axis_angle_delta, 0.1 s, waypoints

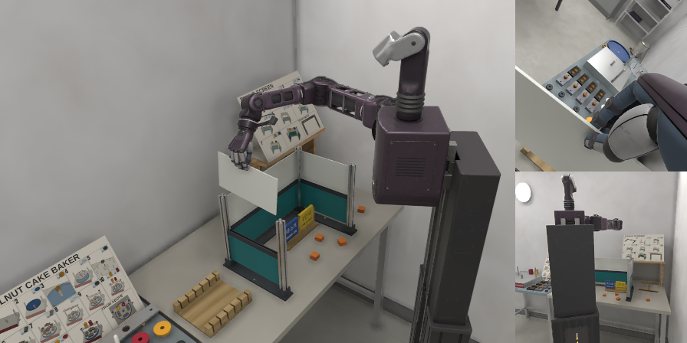R 510 -130 483, -6 6 -100, 38 92 3, 0, tips 13 33 104, 18 43 105, 4 43 105, -10 41 102, -22 42 91. Base. Camera 200 1049 1157, 20 -85 -50, -98 -19 -7

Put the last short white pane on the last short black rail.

position: 0.3 0.6 -1.5; rotation: 0.46 0.89 -0.01 0.9; thumb: 0.0 2.6 -1.3; index: -0.2 -1.9 -0.9; middle: 0.0 -0.4 -0.2; ring: 0.1 -0.4 -0.2; little: 0.0 0.0 0.0
base: 0.0 -0.1 0.0
